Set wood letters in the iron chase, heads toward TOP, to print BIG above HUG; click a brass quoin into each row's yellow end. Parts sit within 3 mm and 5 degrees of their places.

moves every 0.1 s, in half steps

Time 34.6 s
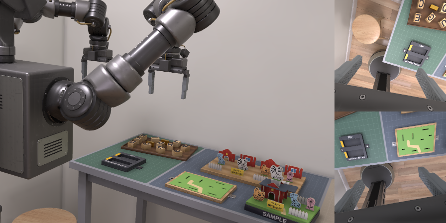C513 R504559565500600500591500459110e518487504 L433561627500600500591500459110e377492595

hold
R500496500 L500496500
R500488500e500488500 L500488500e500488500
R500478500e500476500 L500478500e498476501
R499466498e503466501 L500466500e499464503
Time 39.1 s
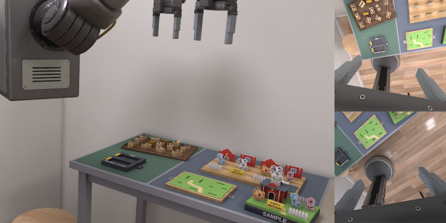C513 R532509507500600500559500419110e514438450 L502511596500600500559500419110e433442597

L498498499 B515499416
B515499420
B514499424
B513499430
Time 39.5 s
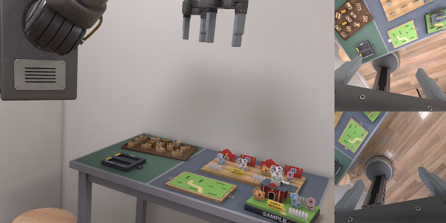C513 R534509478500600500539500408110e503438427 L525511572500600500539500408110e459442589

B511499437
B510499444
B509499452
R498500504 L498498504 B507499462
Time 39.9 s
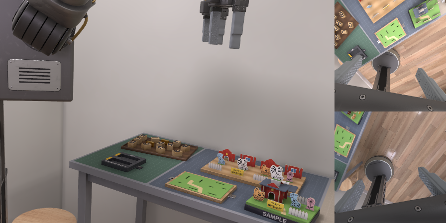C513 R531509459500600500524500403110e492438412 L537511553500600500524500403110e476442579

R500500504 B505499472
L498500506 B503500482
R500498504
R498498506
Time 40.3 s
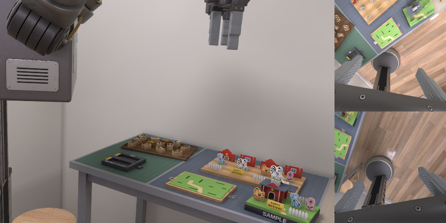C513 R530509454500600500519500402110e488438408 L540511548500600500520500402110e481442576

hold
hold
L500500500
hold
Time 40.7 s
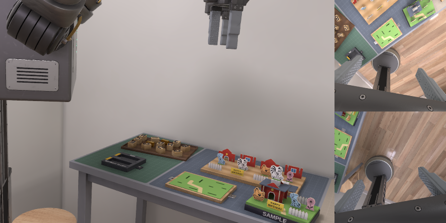C513 R530509455500600500520500402110e488437408 L540511548500600500520500402110e481442576

hold
hold
hold
L498508510500502500460
L498520518500504500460
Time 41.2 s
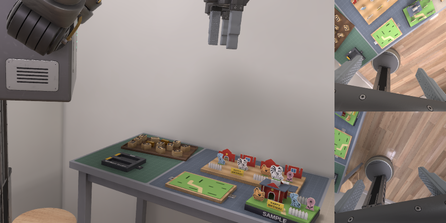C513 R530509455500600500520500402110e488437408 L539512549500600500519500402108e481442577

L495540536500510500460
L495558554500514500460
L492578574500518500469
L490590586500520500500
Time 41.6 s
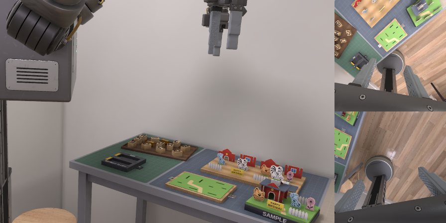C513 R530509454500600500520500402110e488437408 L538523558500600500510500401050e483446590

L490596592500522500500e506538592
L490596590500522500500e506548588
L490596588500524500500e506558586
L490596586500522500500
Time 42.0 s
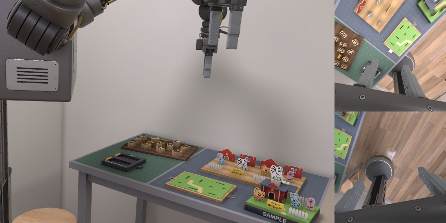C513 R530509455500600500520500402110e488437408 L536543577500600500494500400048e485456609

L490596588500522500500e500566578
L490596590500522500500e498568574
L490594590500522500500e495566566
L490594588500522500500e493574564
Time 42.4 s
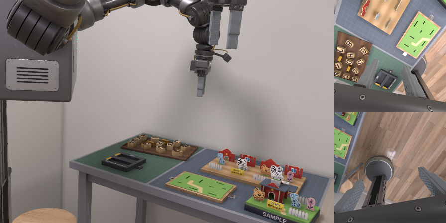C513 R530509455500600500520500402110e488437408 L535563595500600500478500402048e485470624

L490596588500522500500e489582564
L490596588500522498500e487582558
L490596590502524498500e483578552
L490596590502524500500e483578544
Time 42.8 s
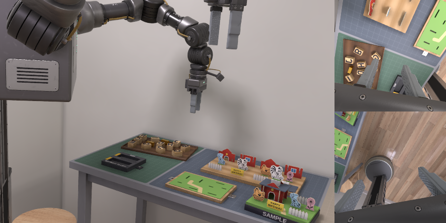C513 R530509455500600500520500402110e488437408 L533583613500600500463500407048e482486636

L490596590500522500500
L490598590500522498500e481574532
L490596588500522498500e483572526
L490594586500522498500e488572518
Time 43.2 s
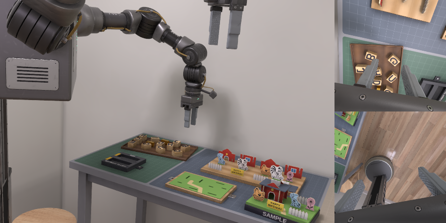C513 R530509455500600500520500402110e488437408 L531603632500600499448499414048e479501642

L490584578502520500500e492572508
L495568564502516500500e494556498
L497554544500512498500
L499538526500508498500
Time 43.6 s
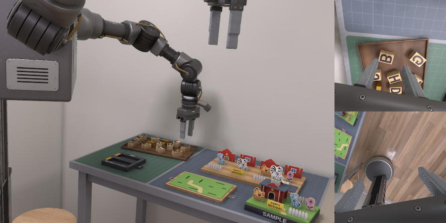C513 R530508455500600500520500402110e488437408 L529618646500600500438499421048e478514642

L498522510
L500512502
L500504500
hold
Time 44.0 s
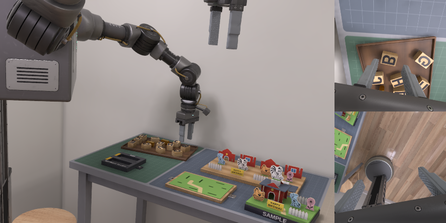C513 R530509455500600500520500402110e488437408 L529622647500600500437500422048e478516642

hold
hold
L502508500
L502518502
L502524502
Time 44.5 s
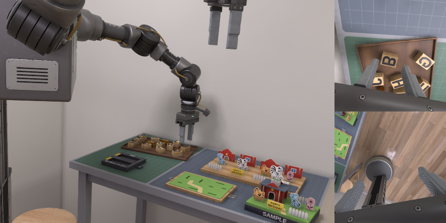C513 R530509455500600500520500402110e488437408 L529623647500600500437500422048e478518641

L502526502
L502524500
L500524500
L498520500e500524494
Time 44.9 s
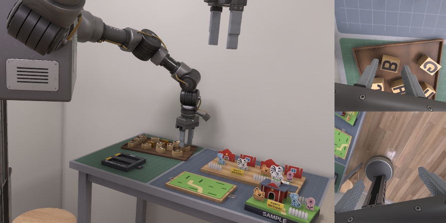C513 R530509455500600500520500402110e488437408 L529628647500600500437500422048e479522639

L500514500
hold
hold
hold
L500500500500500500477
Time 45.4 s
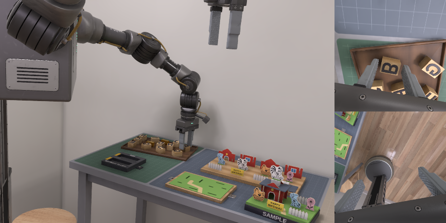C513 R530509455500600500520500402110e488437408 L529630647500600500437500422048e479524638

hold
hold
hold
hold
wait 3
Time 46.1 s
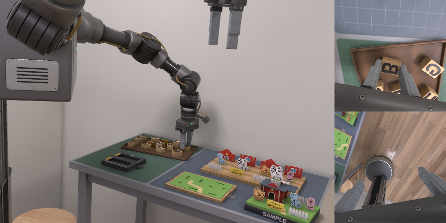C513 R530509455500600500520500402110e488437408 L529630647500600500437500422035e479525638

L498490500
L498480500
L500470500
L498464500
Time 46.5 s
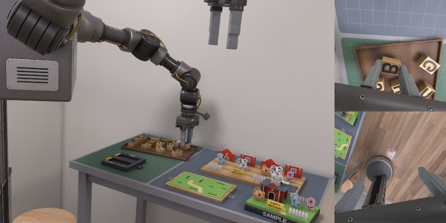C513 R530509455500600500520500402110e488437408 L529626647500600500437500422035e479522640

L494464496500508500500
L488470488500522500500
L472482477500542500500
L461490467500564500500
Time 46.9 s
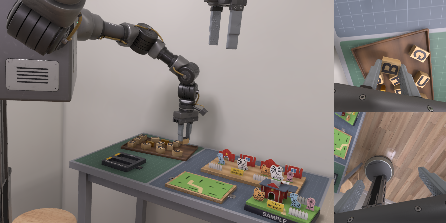C513 R530509455500600500520500402110e488437408 L526621644500600500422500437035e476516644

L447496457500584502500
L441500447500598502500
L435500443500606500500e471488527
L435500443500606500500e467500527
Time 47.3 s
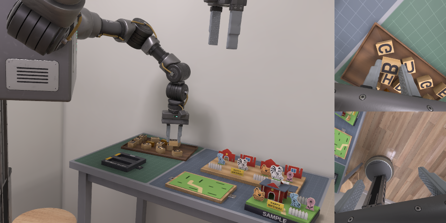C513 R530509455500600500520500402110e488437408 L513621633500600500400500502035e470511650

L437500445500606500500e467510525
L437500445500606502500
L435500445500606502500e484506512
L435500443498606502500e486506510
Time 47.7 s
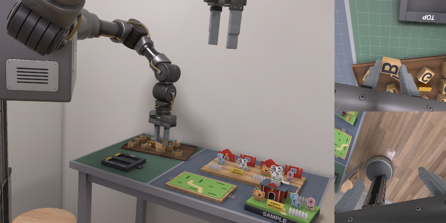C513 R530508455500600500520500402110e488437408 L500620622500600501429500571035e465512653

L435502445498606502500
L437500445500608500500
L437498443500608500500e500512498
L437500445500602500500e498522498
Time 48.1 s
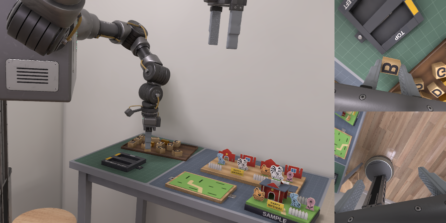C513 R530509455500600500520500402110e488437408 L487620610500600500497500600035e465514654

L443502453500592500500e504516494
L453502461500578500500
L469506471500556502500
L480510482500534502500
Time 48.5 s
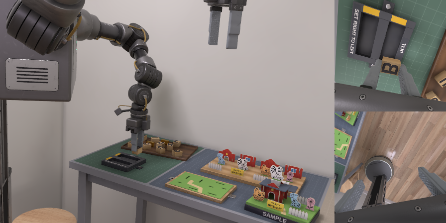C513 R530509455500600500520500402110e488437408 L479621603500600500546500589035e466517652

L490512492498516502500
L496508498
L500504500500500500500
L500502500
